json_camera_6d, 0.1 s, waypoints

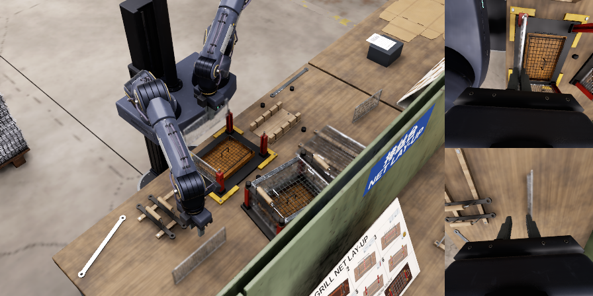R -81 255 1506, 4 66 75, 70 51 -49, 30. L -45 -122 1779, 4 66 75, 72 50 -48, 4. Base. Camera 1430, -4 -66 -75
{"right": {"position": [-0.081, 0.255, 1.506], "rotation": [0.710, -0.547, 0.444, 0.703, 0.515, -0.490], "gripper": 0.030}, "left": {"position": [-0.045, -0.122, 1.779], "rotation": [0.694, -0.555, 0.458, 0.719, 0.503, -0.479], "gripper": 0.004}, "base": [0.000, 0.000, 0.000]}

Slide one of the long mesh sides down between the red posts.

{"right": {"position": [-0.080, 0.255, 1.505], "rotation": [0.708, -0.547, 0.446, 0.705, 0.510, -0.493], "gripper": 0.030}, "left": {"position": [-0.045, -0.116, 1.787], "rotation": [0.694, -0.555, 0.459, 0.719, 0.503, -0.480], "gripper": 0.000}, "base": [0.001, 0.000, 0.000]}
